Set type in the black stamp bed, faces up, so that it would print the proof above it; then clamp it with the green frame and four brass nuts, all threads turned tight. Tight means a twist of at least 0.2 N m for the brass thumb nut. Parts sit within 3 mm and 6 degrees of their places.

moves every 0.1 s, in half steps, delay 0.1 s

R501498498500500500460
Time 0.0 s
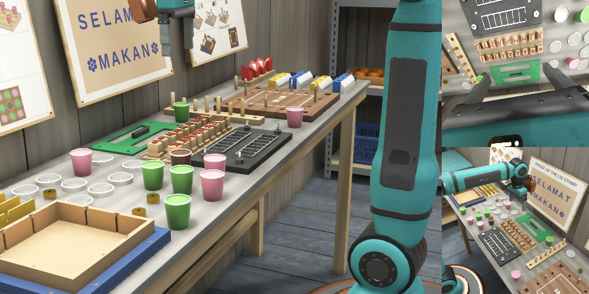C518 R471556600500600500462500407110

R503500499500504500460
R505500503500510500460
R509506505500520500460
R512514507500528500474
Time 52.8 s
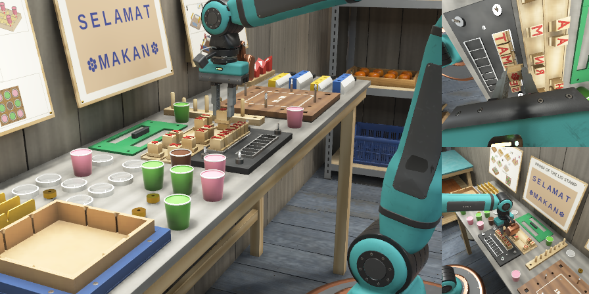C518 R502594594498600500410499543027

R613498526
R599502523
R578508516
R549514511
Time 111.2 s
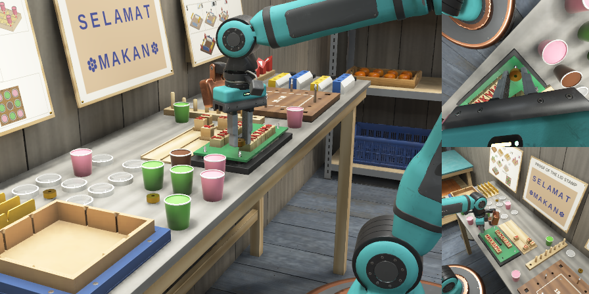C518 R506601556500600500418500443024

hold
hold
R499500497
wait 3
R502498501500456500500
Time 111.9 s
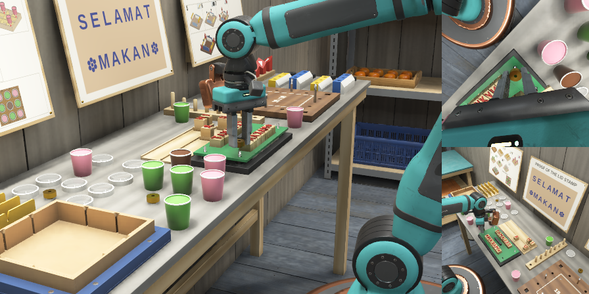C518 R506601556500600500418500443024

R502498501500412500500
R501498498500380500500
R501498498500374500500
R501498498499374502500
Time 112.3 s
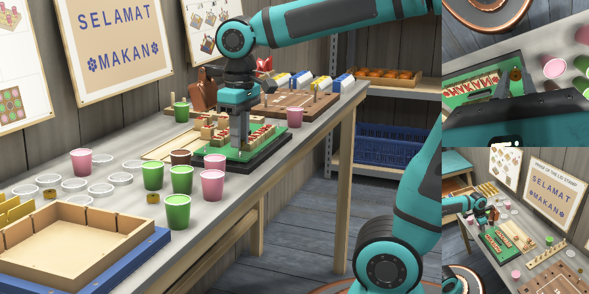C518 R506601556500600500466500406024

R502498501499374502500
R502498501500372500500
R503498499500372500500
R501498498500372500500
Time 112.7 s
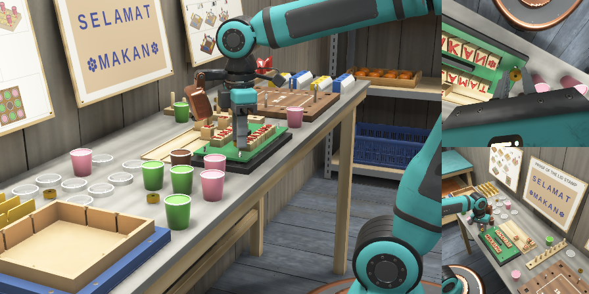C518 R506601556500600500542500409024

R503498499498378499500
R502504501500400500500
R503512504500426500500
R501518503500446500500
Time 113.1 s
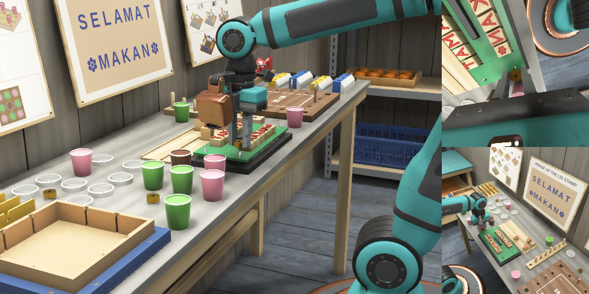C518 R506602556500600500588500452024

R502518501501456498500
R503516499501470498500
R503512499
R501508498
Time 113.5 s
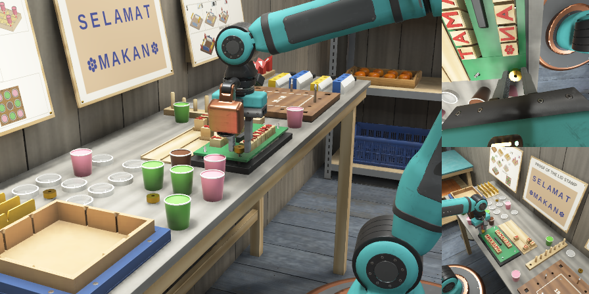C518 R506605556501600500596499471024

hold
hold
R503500499500546500500
R503500499500590500500
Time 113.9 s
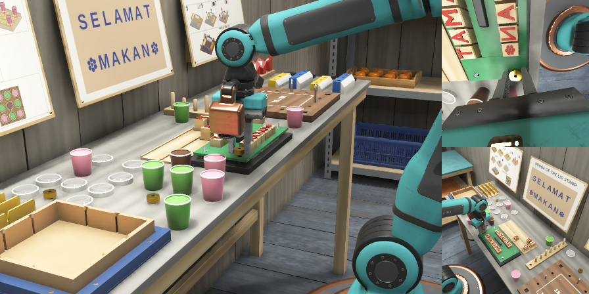C518 R506605556501600500594499466024

R503500499499624502500
R504500497500632500500
R502500497500634500500
R502500497500634500500
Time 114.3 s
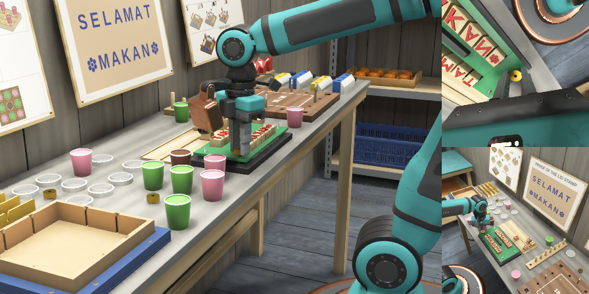C518 R506605556501600500544499410024

R502500497500634500500
R501500498500632500500
R501500498500632500500
R501500498502632501500
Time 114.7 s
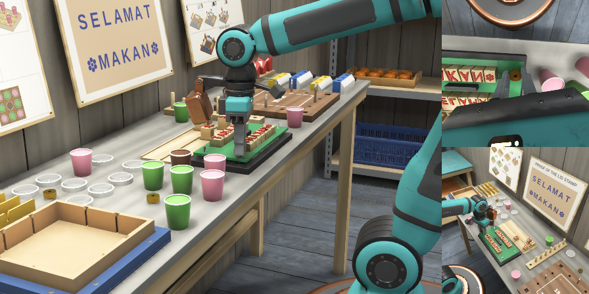C518 R506605556500600499465499406024

R499500497502634501500
R499500497500634500500
R499500497500634500500
R500500500500632500500
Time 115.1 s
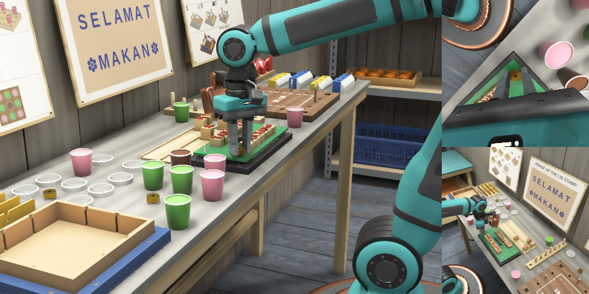C518 R506605555500600500408500462024

R500500500500632500500
R500500500500632500500
R500500500500634500500
R500500500500634500500
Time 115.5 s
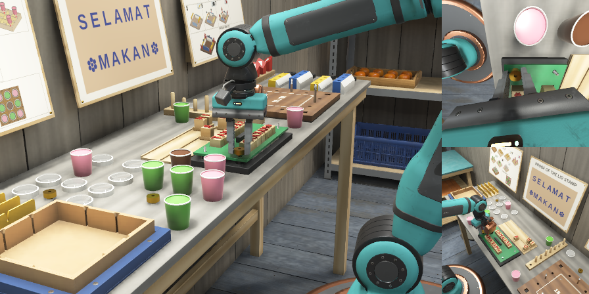C518 R506605555499600500409499541024

R500500500500634500500
R500500500500632500500
R500500500498632499500
R502500501498626499500
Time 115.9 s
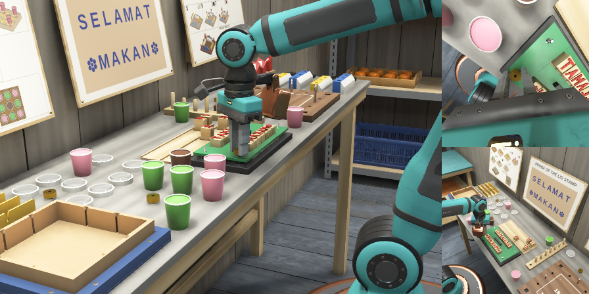C518 R506606556500600501467499594024

R502500501500588500500
R502500501500544500500
hold
hold
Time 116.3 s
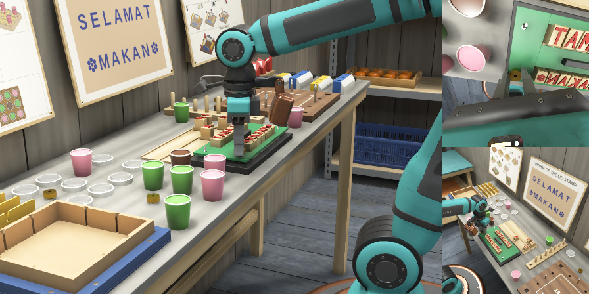C518 R506606556500600500505500600024

hold
R503500499500498500510
R503498499500488500509
R503498499500450500500
R502496501500408500500
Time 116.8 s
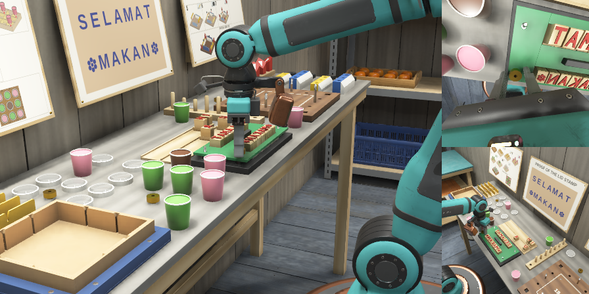C518 R506606556500600500501500600033

R502498501500378500500
R501498498500368500500
R501498498500366500500
R501498498500366500500
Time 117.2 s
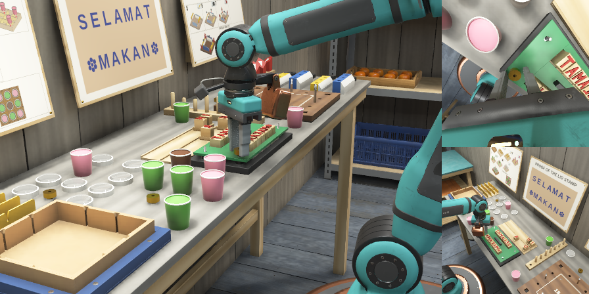C518 R506606556500600500435500576033

R503498499502366501500
R503498499502366501500
R503498499500366500500
R501498498500368500500
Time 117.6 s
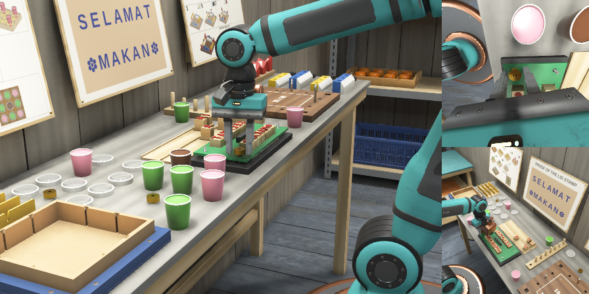C518 R506606556500600500400500504033

R500498500500368500500
R502498501499366502500
R503498499499366502500
R503498499500366500500
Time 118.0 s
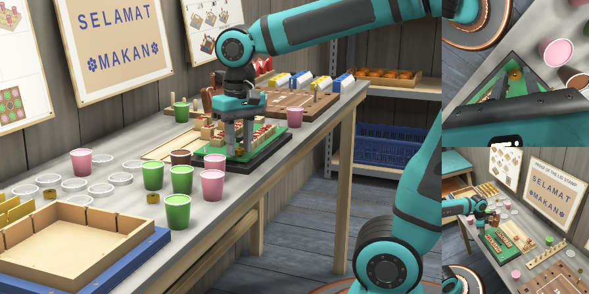C518 R506605556500600500428500430033

R501498498500366500500
R500498500500366500500
R502498501500366500500
R503498499500366500500
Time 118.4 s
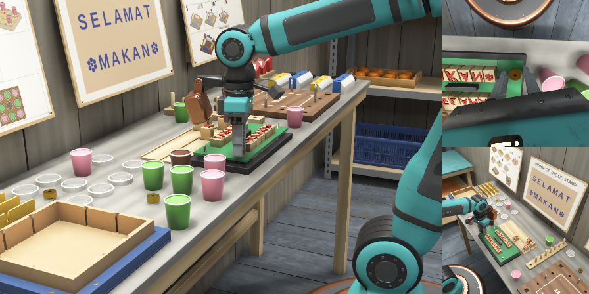C518 R506605556500600500502500400033

R503498499500366500500
R503498499500366500500
R502498501498368499500
R502498501498368499500
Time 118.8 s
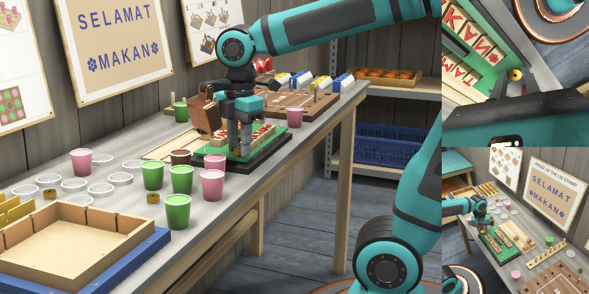C518 R506605556500600500575500434033

R500500500500366500500
R501500498500366500500
R501498498500366500500
R503498499500366500500
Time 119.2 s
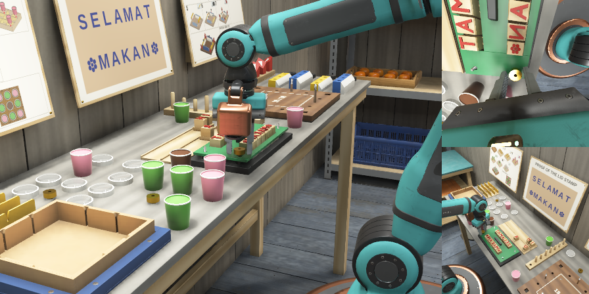C518 R506606556500600500600500509033

R502498501500366500500
R503498499500374500482
R501498498501414498500
R501498498501466498500
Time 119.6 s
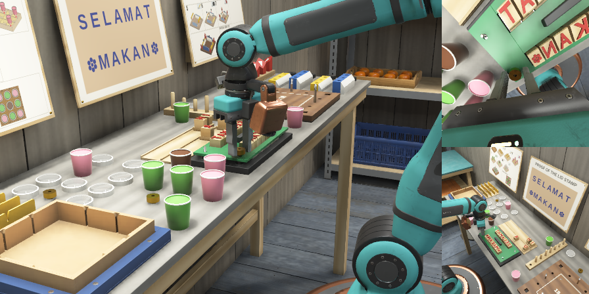C518 R506606556500600500564500577024

R503498499500536500500
R503498499500590500500
R503498499500622500500
R503498499500632500500
